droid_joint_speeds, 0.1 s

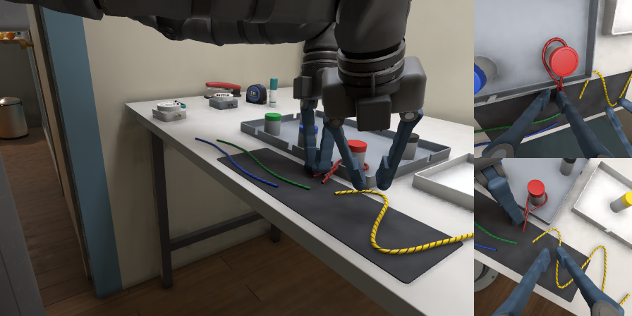R joints 70 2 -54 31 89 -82 -43, 764 -35 859, 22 36 -91, 97 -11 20, 13. L joints 63 9 -51 46 90 -99 84, 700 85 822, 7 -27 -96, 46 -85 27, 13. Camera 657 -457 1042, -17 91 -38, 98 20 2

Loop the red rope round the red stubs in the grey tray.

[0.00, 0.00, 0.00, 0.00, 0.00, 0.00, 0.00, 0.90, 0.01, 0.03, 0.00, 0.10, 0.05, -0.08, 0.10, 0.90]
